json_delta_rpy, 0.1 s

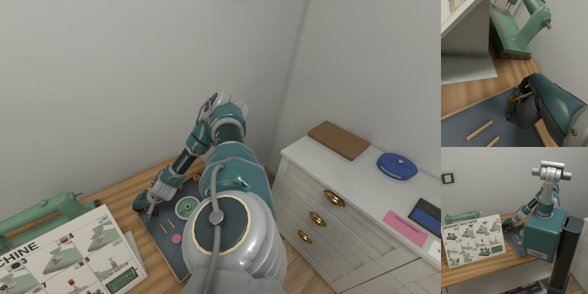R 413 -395 45, 0 -1 -100, 100 -2 0, 7, tips 18 30 107, 18 62 108, 7 43 64, -10 41 57, -21 40 52. Base. Head -80 43. Camera 66 -88 752, 13 -72 -68, -99 -17 0

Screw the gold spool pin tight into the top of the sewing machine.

{"arm": {"position": {"x": 13.7, "y": 4.2, "z": 16.0}, "rotation": {"roll": 0.0, "pitch": -0.1, "yaw": -2.4}, "grip": 0.00}}
